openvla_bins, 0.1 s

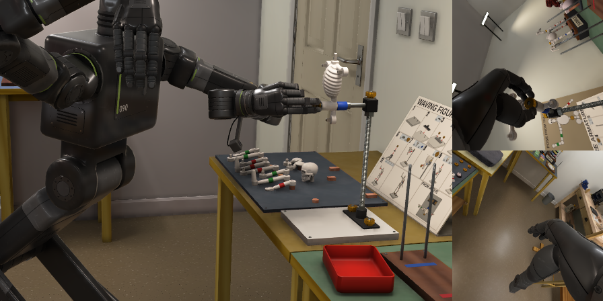R -129 -125 1214, -3 97 26, 9 26 -96, 96, tips 15 -12 123, 21 106 124, 4 106 125, -13 107 122, -28 104 102. L 202 -103 1699, 98 -3 19, -19 1 98, 16, tips 14 -31 124, 23 -62 125, 6 -63 125, -10 -43 56, -22 -42 51. Base. Camera 617, 3 -97 -25

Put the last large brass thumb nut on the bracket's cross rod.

128 128 128 128 128 128 255 128 128 128 128 128 128 128 128 128 128 128 128 128 128 128 127 128 128 137 128 130 5 126 134 130 129 124 129 128 125 129 128 128 128 128 128 128 128 128 128
